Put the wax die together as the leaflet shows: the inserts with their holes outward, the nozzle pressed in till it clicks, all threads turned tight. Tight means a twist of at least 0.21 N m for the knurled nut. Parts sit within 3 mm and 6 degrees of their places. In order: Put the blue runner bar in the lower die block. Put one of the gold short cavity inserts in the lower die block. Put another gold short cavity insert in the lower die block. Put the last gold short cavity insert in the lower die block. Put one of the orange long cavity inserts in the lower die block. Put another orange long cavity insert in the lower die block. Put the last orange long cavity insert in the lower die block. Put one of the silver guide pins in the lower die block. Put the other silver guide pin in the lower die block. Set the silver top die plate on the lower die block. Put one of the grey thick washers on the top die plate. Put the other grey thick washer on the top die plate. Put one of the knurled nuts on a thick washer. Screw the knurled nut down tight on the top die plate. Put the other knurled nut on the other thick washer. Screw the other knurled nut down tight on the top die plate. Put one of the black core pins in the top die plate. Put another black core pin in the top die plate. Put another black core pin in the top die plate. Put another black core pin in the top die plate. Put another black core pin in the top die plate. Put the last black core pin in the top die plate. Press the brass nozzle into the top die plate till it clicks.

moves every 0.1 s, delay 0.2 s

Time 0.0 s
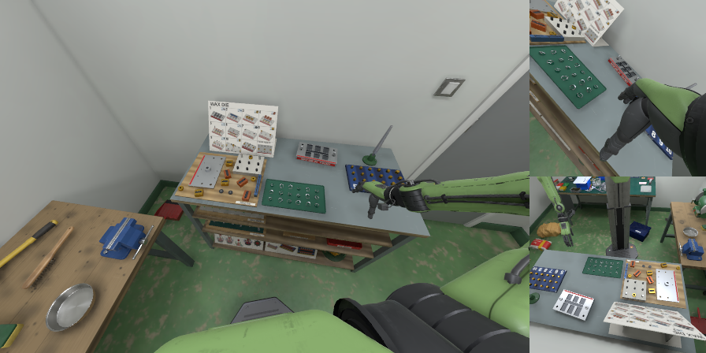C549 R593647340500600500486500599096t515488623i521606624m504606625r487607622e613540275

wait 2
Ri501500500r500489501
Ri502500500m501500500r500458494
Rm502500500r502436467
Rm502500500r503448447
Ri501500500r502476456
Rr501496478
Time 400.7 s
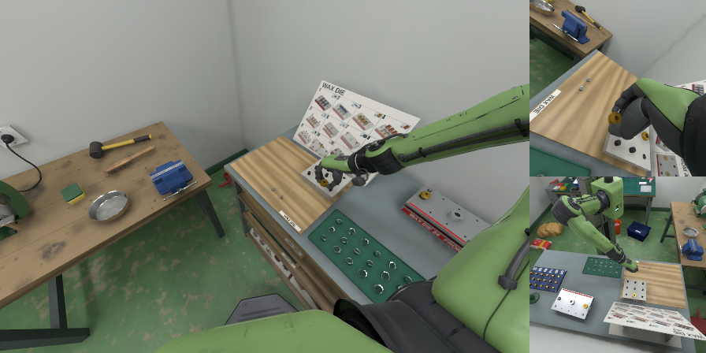C549 R548618343499600501440499580021t516528624i523565625m506564625r490543556e595513290

R501475499e500477500
R501476498e500477500
R501478498e499477501
R501484499e499482502
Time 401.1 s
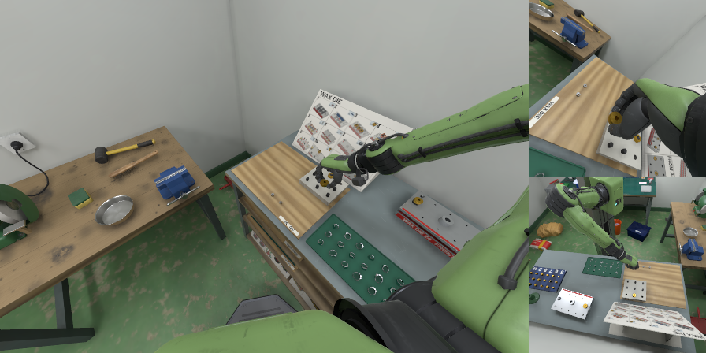C549 R549618343499600501441499580021t516528624i523565625m506564625r490543556e595513290

R501492500e499490502
R500498500
hold
hold
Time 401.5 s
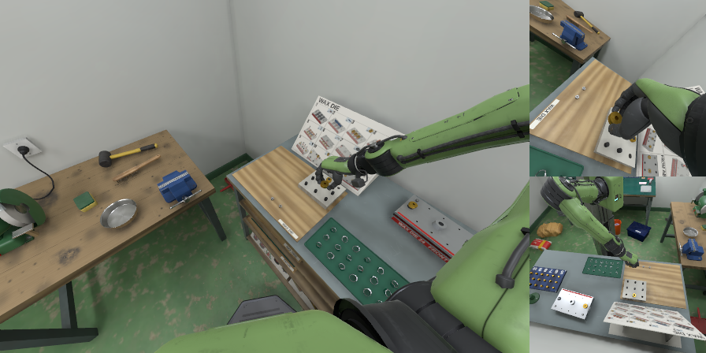C549 R549619343500600500441500581021t516528624i523565625m506564625r490543556e595513291

hold
R503500501502503501500
R508502502504506502500t500515496
R513504502506510504500
R517506501507512504500
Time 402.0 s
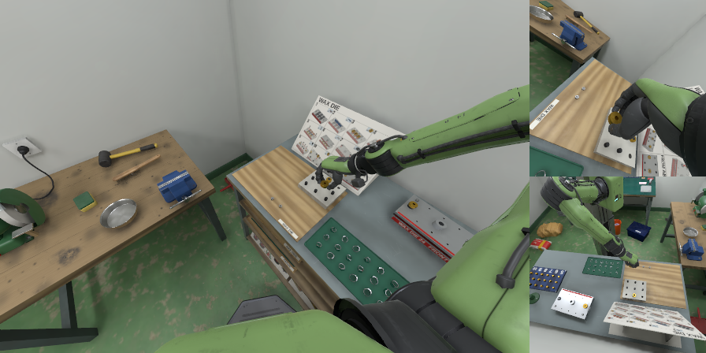C549 R550619343499600502443498582021t516528624i523565625m506564625r490543556e598515289

R520507501508515504500
R522507500509516504500
R523507500509518504500
R524507499508518503500
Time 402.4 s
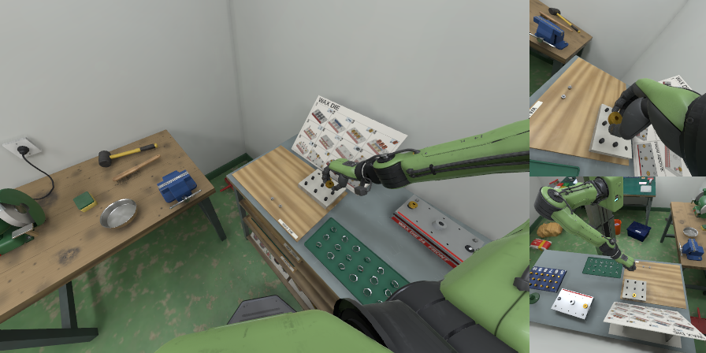C549 R557622344495599513459486590021t515528624i523565625m506564625r490543556e609527279

R524507498507519502500
R523507498507519502500
R523506499506519502500
R524506499505519502500
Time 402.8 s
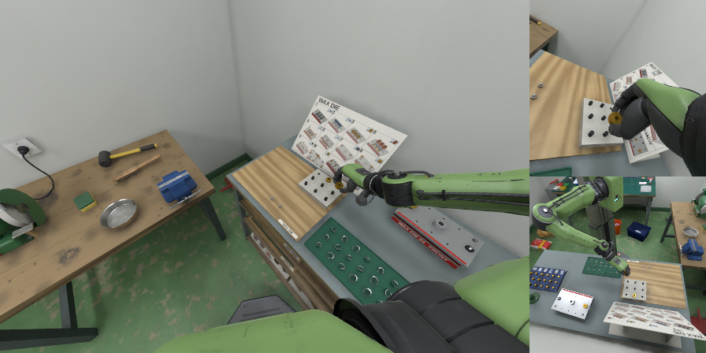C549 R567625344496597525484474595021t515528624i523565625m506564625r490543556e617544265

R524505500505519502500
R524505500505519502500
R524505500504520501500
R524505500504520501500
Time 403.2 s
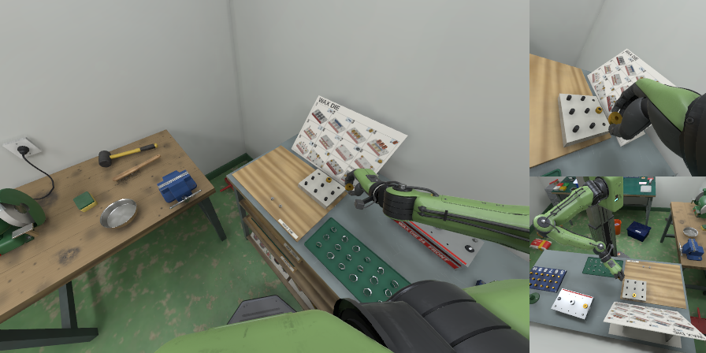C549 R577627344500594533511467594021t515528624i523564625m506563625r490543556e619560254

R523505500503520502500
R522505501502520502500
R522505502501520502500
R523505503501520502500
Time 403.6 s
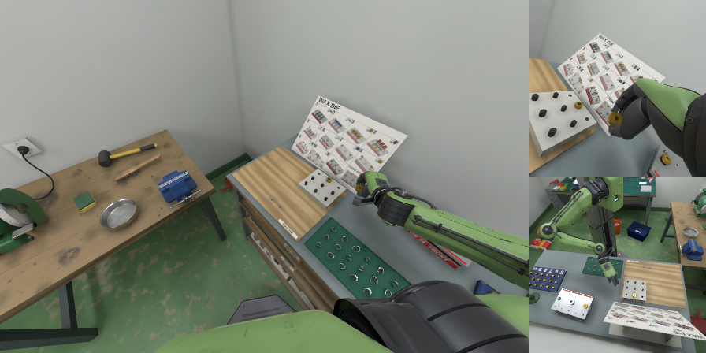C549 R587629344508593536537464585021t515528624i523564625m506563625r490543556e616576247

R523505503500520502500
R523505503499520502500
R522505503499520503500
R522505504499520503500
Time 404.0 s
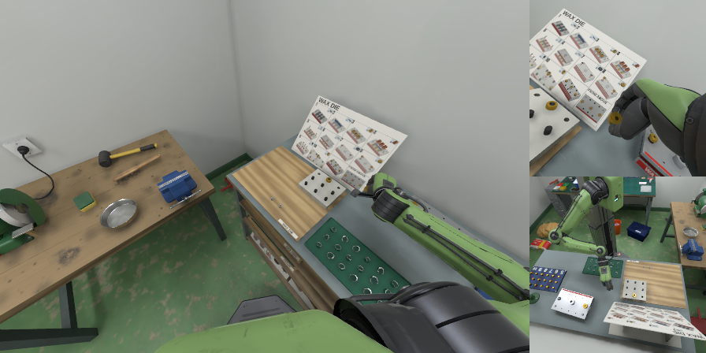C549 R596632345515593533561465571021t515528624i523564625m506563625r490543556e610590246

R523505504498520503500
R523505504497519503500
R523504504497519503500
R522504504497519504500
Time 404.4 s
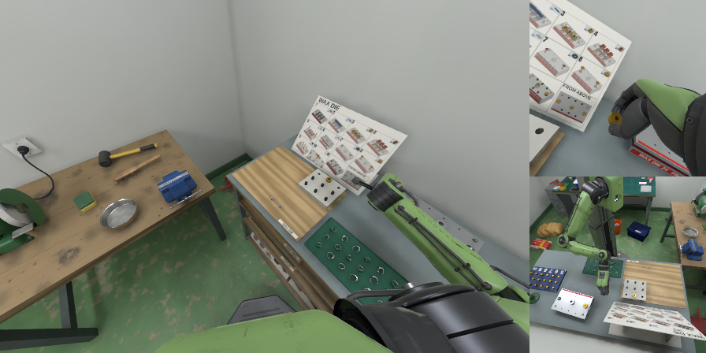C549 R606635346519595526580470552021t515528624i523564625m506563625r490543556e603599251

R523503504497520504500
R523503503497520504500
R523503503497519504500
R523502503496519505500
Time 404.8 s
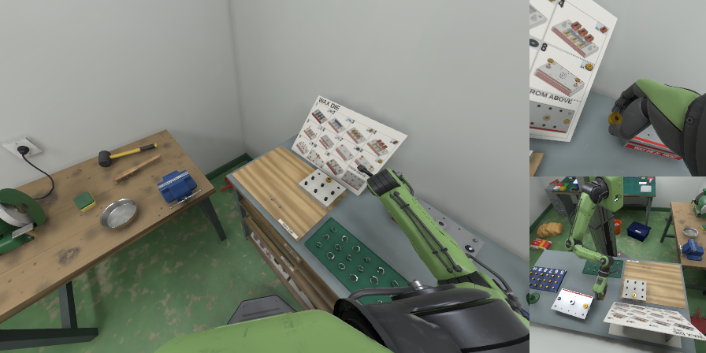C549 R615637347519597517593477529021t515528624i523564625m506563625r490543556e598604260

R523502502496519505500
R522501501496519505500
R521501500497518505500
R519500499497517505500
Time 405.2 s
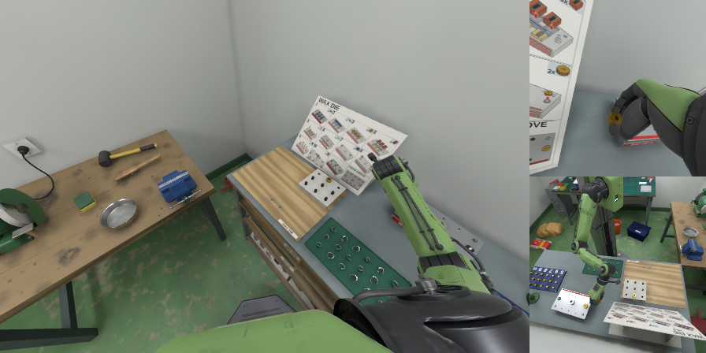C549 R624638348515599507599485504021t515528624i523564625m506563625r490543556e594603271

R515499498497515505500
R511499498497512504500
R507499498498509503500
R505500498499506502500
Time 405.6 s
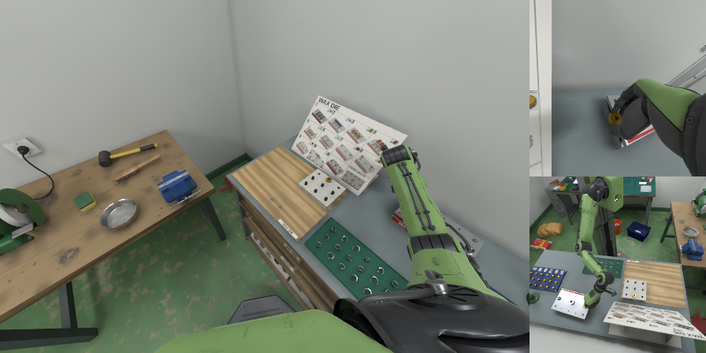C549 R631639348507600500598493482021t515528624i523564625m506563625r490543556e591600279

R502500498499503501500
hold
hold
R500499500
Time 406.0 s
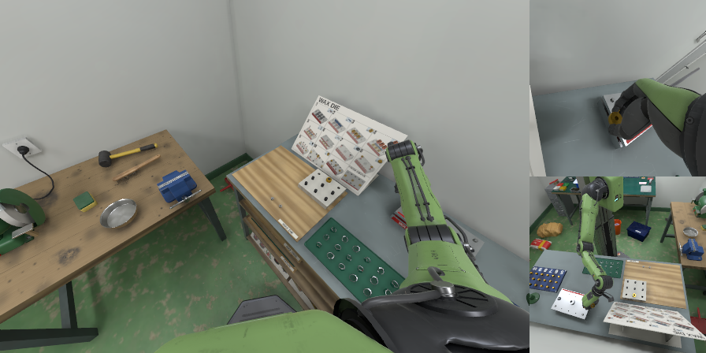C549 R632639347504600498597495475021t515528624i523564625m506563625r490543556e591599281

B500500499
B500500491
B500500475
R501499499500501500500 B500500456
B500500441
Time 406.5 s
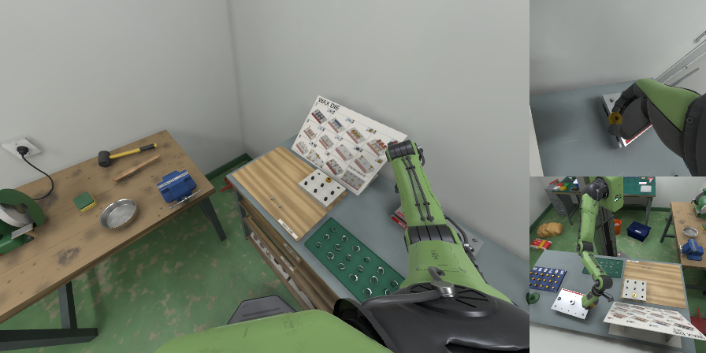C549 R632639347505600497597495475021t515528624i523564625m506563625r490543556e592599280

R502500499 B500500432
B500500429
B500500431
R499499500 B500500440
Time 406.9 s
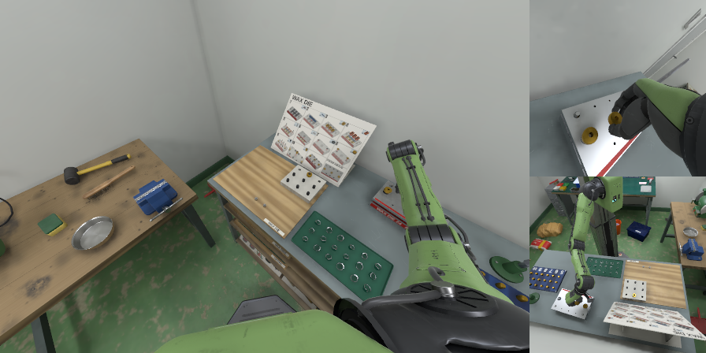C549 R633639346504600497596495474021t515528624i523564625m506563625r490543556e592599279

B500500452
R499499500 B500500470
R498499501 B500500487
R497499501
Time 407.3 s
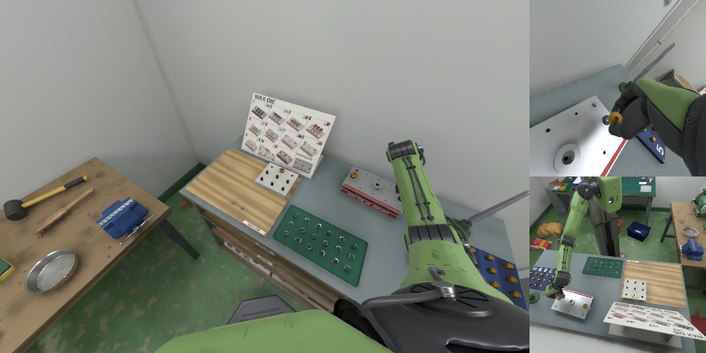C549 R633639347504600498596495474021t515528624i523564625m506563625r490543556e591599281

hold
hold
hold
R500500500
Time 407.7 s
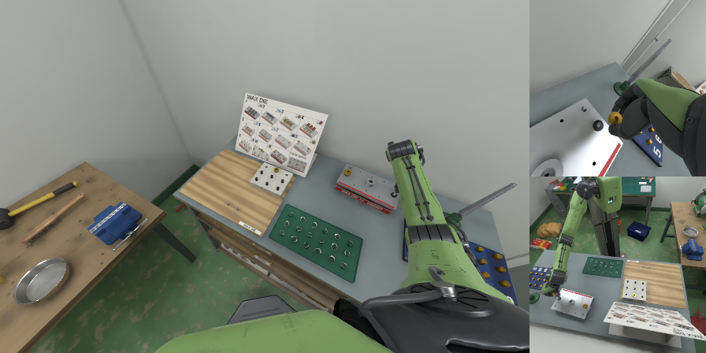C549 R632639347504600498596495474021t515528624i523564625m506563625r490543556e591599281

R499502504501498501500
R498505509501496501500
R499508511501495502500
R499510510501496502500
